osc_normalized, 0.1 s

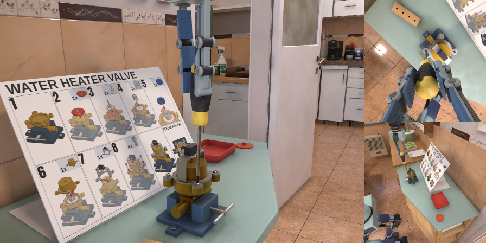R 443 266 1105, 0 0 -100, 81 -58 0, 33. Base. Camera 239 718 1157, 44 -87 -23, -90 -44 -3

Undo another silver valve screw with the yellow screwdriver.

[-0.002, -0.002, 0.000, -0.004, -0.008, 0.345, 0.66, 0.000, 0.000, 0.000]
